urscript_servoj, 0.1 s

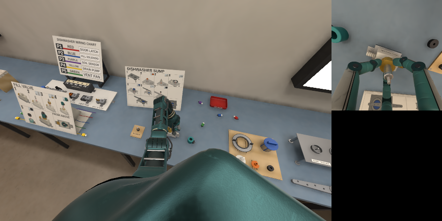R joints 50 34 55 -35 -103 -72, 330 -387 891, 4 2 -100, 95 30 5, 29, tips 0 -22 152, 22 12 151, -19 11 151. Torso joints 793. Base. Head -49 54. Camera 78 -55 1678, 38 -44 -81, -75 -66 0
servoj([0.8767, 0.5951, 0.9582, -0.6099, -1.7939, -1.2487])
rq_move(205)
set_thumb([0.000, -0.022, 0.152])
set_index([0.022, 0.012, 0.151])
set_middle([-0.019, 0.011, 0.151])
set_torso([0.793])
set_base([0.000, 0.000, 0.0000])
set_head([-0.8491, 0.9511])

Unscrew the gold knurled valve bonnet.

servoj([0.8650, 0.4876, 1.1507, -0.6501, -1.6179, -1.6176])
rq_move(231)
set_thumb([0.000, 0.008, 0.134])
set_index([-0.015, -0.009, 0.124])
set_middle([0.015, -0.009, 0.126])
set_base([0.000, 0.000, 0.0004])
